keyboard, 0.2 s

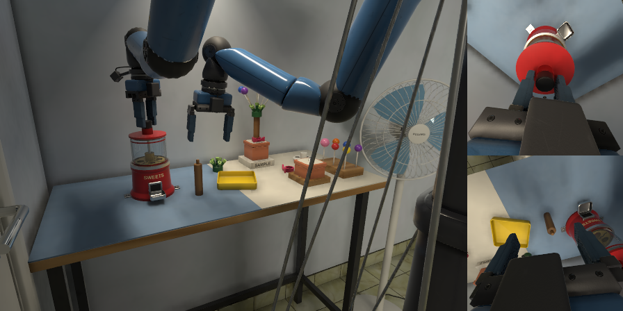R -69 177 792, -12 99 5, -92 -10 -38, 94. L -260 147 858, 0 100 0, -44 0 -90, 36. Camera 373, 0 28 96, 100 1 0

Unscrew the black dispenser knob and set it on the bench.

L> r1 e6 x16
